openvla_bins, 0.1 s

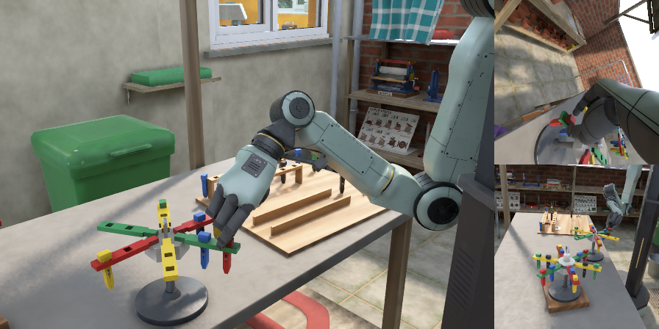R -38 129 828, -42 82 40, -34 26 -90, 11, tips 20 35 149, 22 78 151, 8 53 81, -13 49 72. Base. Camera 582, -2 -94 -34

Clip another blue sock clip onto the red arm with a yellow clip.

128 126 127 128 129 128 27 128 128 128 128 128 128 128 128 129 128 128 129 128 128 128
